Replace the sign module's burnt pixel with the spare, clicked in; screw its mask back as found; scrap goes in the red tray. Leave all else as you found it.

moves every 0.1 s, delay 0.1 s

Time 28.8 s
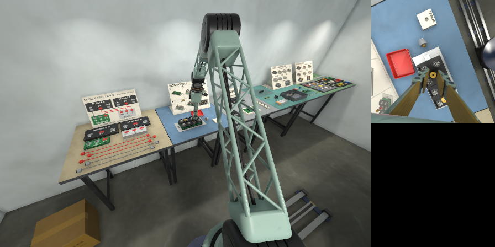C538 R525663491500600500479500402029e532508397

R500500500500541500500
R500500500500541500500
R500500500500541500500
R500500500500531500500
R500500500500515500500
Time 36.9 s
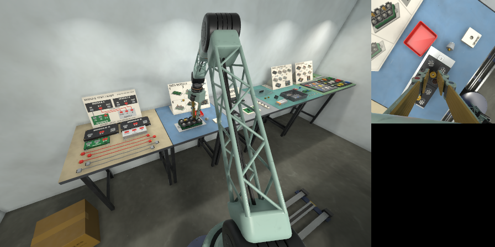C538 R525663491500600500570500428029e532508396

R500500500500541501500
R500500500500541501500
R500500500500541500500
R500500500500541500500
R500500500500541500500
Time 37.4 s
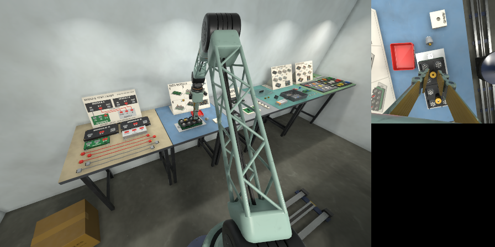C538 R525663491500600500501500400029e533508396

R501500500500541500500
R500500500500541500500
R500500500500541500500
R500500500500541500500
R500500500500541500500
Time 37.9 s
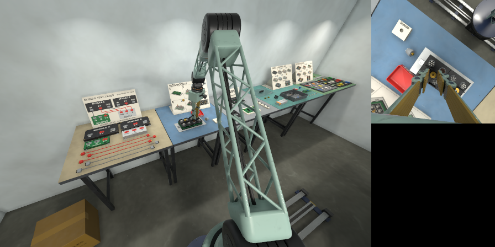C538 R525663491500600500432500426029e532508396

R500500500500531500500
R500500500500514500500
hold
R500500500500500500471
hold
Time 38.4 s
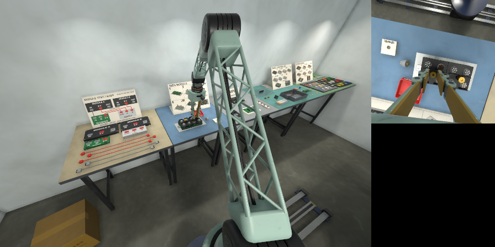C538 R525663491500600500411500454029e533508396

hold
hold
hold
hold
hold
